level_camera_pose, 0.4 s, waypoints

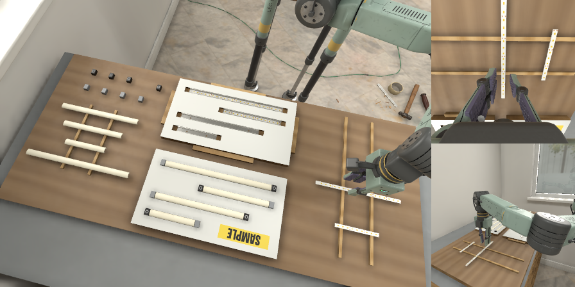R 384 659 153, 0 100 0, -22 0 -97, 26. Base. Camera 737, 3 93 37, 100 -3 0
R596665288500600500478500403026 B500500500

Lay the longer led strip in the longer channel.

R604674286
